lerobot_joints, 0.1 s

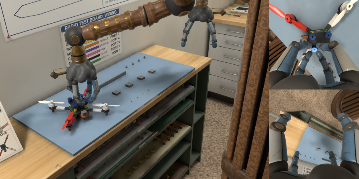R joints 71 46 -89 105 47 -101 -60, 602 -354 1061, 0 0 -100, 0 100 0, 195, tips 0 -110 179, 109 0 179, 0 109 179, -109 0 179. L joints -46 57 112 99 -53 -78 154, 577 338 954, 0 -1 -100, 79 61 0, 27, tips 0 23 179, 24 0 179, 0 -23 179, -24 0 179. Torso joints 631. Base. Camera -449 736 1598, 73 -47 -49, -55 -83 -3
{"right_j1.pos": 70.6, "right_j2.pos": 45.6, "right_j3.pos": -89.3, "right_j4.pos": 104.9, "right_j5.pos": 46.6, "right_j6.pos": -100.8, "right_j7.pos": -60.3, "right_grip.pos": 100, "right_thumb_x.pos": 0.0, "right_thumb_y.pos": -109.6, "right_thumb_z.pos": 178.9, "right_index_x.pos": 109.4, "right_index_y.pos": 0.0, "right_index_z.pos": 179.0, "right_middle_x.pos": 0.0, "right_middle_y.pos": 109.4, "right_middle_z.pos": 179.0, "right_ring_x.pos": -109.4, "right_ring_y.pos": 0.0, "right_ring_z.pos": 179.0, "left_j1.pos": -46.0, "left_j2.pos": 57.3, "left_j3.pos": 111.5, "left_j4.pos": 98.7, "left_j5.pos": -52.6, "left_j6.pos": -77.6, "left_j7.pos": 154.3, "left_grip.pos": 14, "left_thumb_x.pos": 0.0, "left_thumb_y.pos": 23.4, "left_thumb_z.pos": 178.7, "left_index_x.pos": 23.7, "left_index_y.pos": 0.0, "left_index_z.pos": 178.7, "left_middle_x.pos": 0.1, "left_middle_y.pos": -23.4, "left_middle_z.pos": 179.1, "left_ring_x.pos": -23.8, "left_ring_y.pos": -0.3, "left_ring_z.pos": 178.6, "t1.pos": 631.0, "forward.pos": 0.0, "left.pos": 0.0, "turn_left.pos": 0.0}

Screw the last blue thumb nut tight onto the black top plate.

{"right_j1.pos": 70.6, "right_j2.pos": 45.6, "right_j3.pos": -89.3, "right_j4.pos": 104.9, "right_j5.pos": 46.6, "right_j6.pos": -100.8, "right_j7.pos": -60.3, "right_grip.pos": 100, "right_thumb_x.pos": 0.0, "right_thumb_y.pos": -109.6, "right_thumb_z.pos": 178.9, "right_index_x.pos": 109.4, "right_index_y.pos": 0.0, "right_index_z.pos": 179.0, "right_middle_x.pos": 0.0, "right_middle_y.pos": 109.4, "right_middle_z.pos": 179.0, "right_ring_x.pos": -109.4, "right_ring_y.pos": 0.0, "right_ring_z.pos": 179.0, "left_j1.pos": -44.6, "left_j2.pos": 60.2, "left_j3.pos": 113.5, "left_j4.pos": 98.5, "left_j5.pos": -55.4, "left_j6.pos": -74.8, "left_j7.pos": 167.7, "left_grip.pos": 9, "left_thumb_x.pos": 0.0, "left_thumb_y.pos": 18.3, "left_thumb_z.pos": 178.7, "left_index_x.pos": 18.7, "left_index_y.pos": 0.0, "left_index_z.pos": 178.7, "left_middle_x.pos": 0.1, "left_middle_y.pos": -18.4, "left_middle_z.pos": 179.0, "left_ring_x.pos": -18.8, "left_ring_y.pos": -0.3, "left_ring_z.pos": 178.7, "t1.pos": 630.9, "forward.pos": -0.1, "left.pos": 0.1, "turn_left.pos": 0.0}
